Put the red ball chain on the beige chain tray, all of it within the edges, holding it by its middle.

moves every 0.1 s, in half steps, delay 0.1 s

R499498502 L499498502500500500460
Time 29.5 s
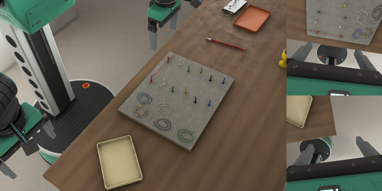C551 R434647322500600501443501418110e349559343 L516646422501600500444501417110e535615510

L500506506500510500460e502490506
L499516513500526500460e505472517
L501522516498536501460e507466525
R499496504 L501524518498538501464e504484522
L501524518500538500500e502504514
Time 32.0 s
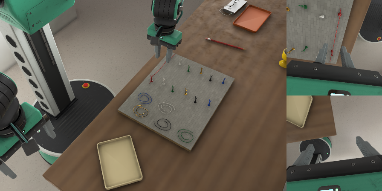C551 R434647322500600501443501418110e349559343 L517679433500600500417500556034e536622525

hold
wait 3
L499496504
hold
hold
L499502502
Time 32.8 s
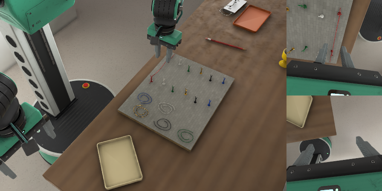C551 R434647322500600501443501418110e349559343 L517679434500600500417500556034e536622525

L499518504
L499536504
L501538504
L501534504
L501526502
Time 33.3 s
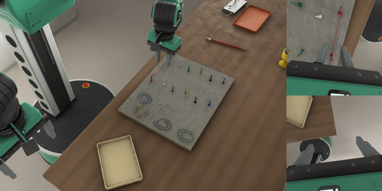C551 R434647322500600501443501418110e349559343 L517686434500600501417499556034e536626525

L499516502
L499508502
hold
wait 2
L499498502500500500466
hold
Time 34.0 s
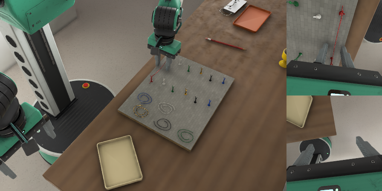C551 R434647322500600501443501418110e349559343 L517690434500600500417499556034e535628525

hold
hold
hold
hold
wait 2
L499480502
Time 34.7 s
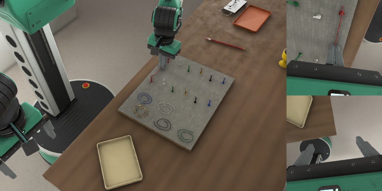C551 R434647322500600501443501418110e349559343 L517690434500600501417499556000e535628525

L499460502e504478501
L499438504e506464498
L501422502
L499406502
L496400499
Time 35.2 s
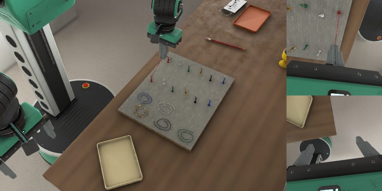C551 R434647322500600501443501418110e349560343 L517675434500600500417500556000e536621525

L490404480498500501500
L484418457496496501500
L473446429492492502500e493472433
L468476409487488504500
L464492402485484504500
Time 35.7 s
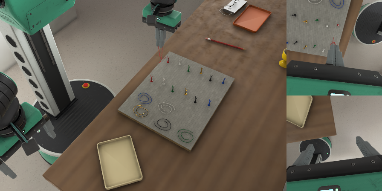C551 R434647322500600501443501418110e349560343 L513655424499600497415501553000e536611516

L464496402485484504500
L464498402485486504500
L465498400483484505500
L465498400483484505500e471510427
L465498400483484505500e466508424
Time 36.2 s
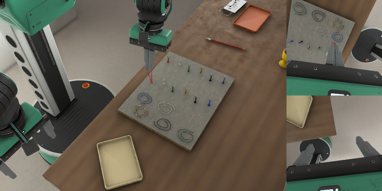C551 R434647322500600501443501418110e349560343 L503654397496598483408503540000e531613495

Re508498498 L465498400483484505500e465506427
L466502402483486505500e460510426
L466500402485486504500e457508431
L465498400483484505500
L465504400483484505500
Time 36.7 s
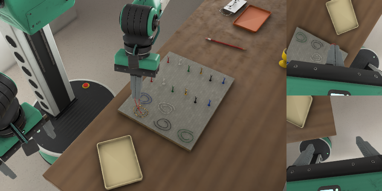C551 R434647322500600501443501418110e349559343 L493654366494594468403502525000e520614476

L466510404483484505500
L471518413485486504500
L476522422486486502500
L479524435488488501500e453510459
L482522451488490501500
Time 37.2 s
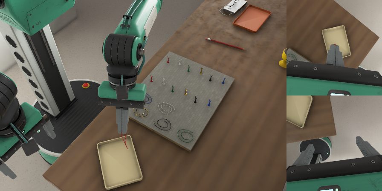C551 R434647322500600501443501418110e349560343 L484658341495589455401501512000e506618459

L488516466
L493512477494496502500
L497504488
hold
L499498504
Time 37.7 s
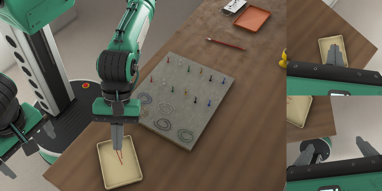C551 R434647322500600501443501418110e349559343 L482662333496587450400500507000e499620453

hold
L499500504
L500516506
L499536511
L499546517
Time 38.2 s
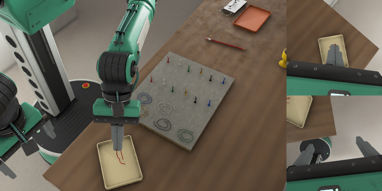C551 R434647322500600501443501418110e349559343 L482664334496587450400500507000e499621453

L496548524
L492548531
L491546534
L490546536
L489546534e514522521
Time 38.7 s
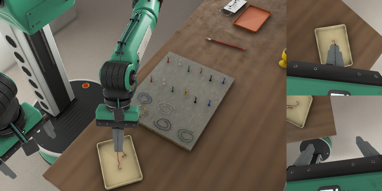C551 R434647322500600501443501418110e349559343 L480678341496587450400500507000e503630459

L492542529
L495536524
L497532518
L496522509
hold
